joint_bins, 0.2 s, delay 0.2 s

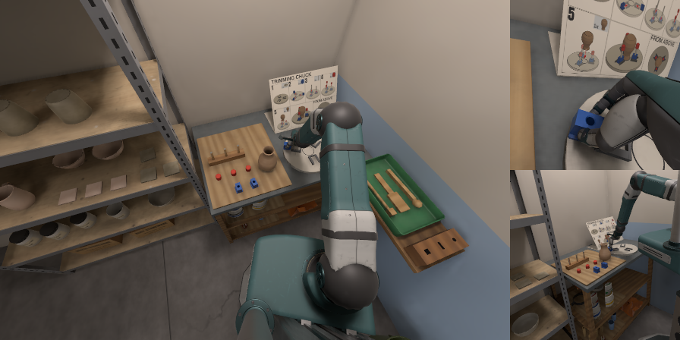R joints -8 62 89 -12 26, 702 117 52, 6 27 -96, 98 -22 0, 9, tips 16 30 124, 16 63 126, 7 45 63. Torso joints 732. Camera 8 185 869, 52 9 -85, 17 -99 0

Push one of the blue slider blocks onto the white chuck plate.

132 127 129 129 123 0 128 128 128 128 128 128 128 128 128 128
